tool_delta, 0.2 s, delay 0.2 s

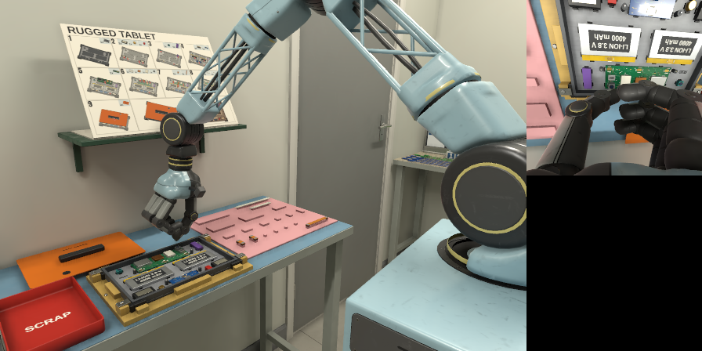R -232 388 881, -11 99 -4, -73 -10 -67, 0, tips 0 0 174, 30 13 133, 0 18 135, -30 12 136. Base. Camera 461, 0 25 97, 100 0 0

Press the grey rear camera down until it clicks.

R503498497504502501500t500499501i500501499m500498498r500502497
